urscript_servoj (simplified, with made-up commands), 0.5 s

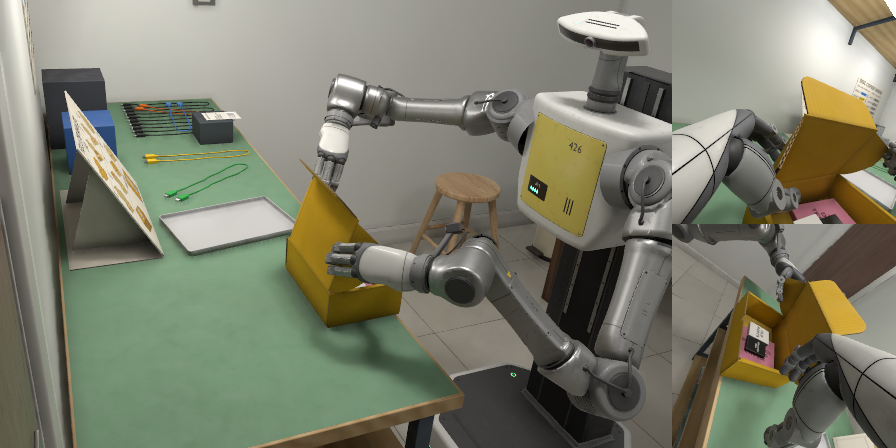R joints 48 67 -31 129 79 -67 -2, 587 -206 940, 22 -1 -98, 42 90 8, 69, tips 12 9 134, 25 94 135, 6 94 135, -11 94 131. L joints 27 28 -12 120 55 -56 49, 650 87 935, 8 -86 -50, -95 10 -31, 43, tips 14 -24 134, 25 -83 136, 7 -84 135, -11 -82 131. Torso joints 589. Base. Camera 1099 1002 1510, -37 -82 -44, -92 38 7
right: servoj([0.8298, 1.1700, -0.5418, 2.2477, 1.3795, -1.1612, -0.0273])
right: rq_move(86)
right: set_thumb([0.012, 0.009, 0.134])
right: set_index([0.025, 0.094, 0.135])
right: set_middle([0.006, 0.094, 0.135])
right: set_ring([-0.011, 0.094, 0.131])
left: servoj([0.4767, 0.4822, -0.2068, 2.0948, 0.9611, -0.9762, 0.8525])
left: rq_move(148)
left: set_thumb([0.014, -0.024, 0.134])
left: set_index([0.025, -0.083, 0.136])
left: set_middle([0.007, -0.084, 0.135])
left: set_ring([-0.011, -0.082, 0.131])
set_torso([0.589])
set_base([0.000, 0.000, 0.0000])

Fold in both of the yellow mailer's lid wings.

right: servoj([0.8278, 1.1602, -0.5397, 2.2126, 1.3862, -1.1426, -0.0626])
right: set_thumb([0.012, 0.008, 0.134])
right: set_ring([-0.011, 0.095, 0.132])
left: servoj([0.4767, 0.4826, -0.2070, 2.0956, 0.9617, -0.9768, 0.8524])
left: rq_move(149)
left: set_index([0.025, -0.081, 0.136])
set_base([0.000, 0.000, -0.0005])
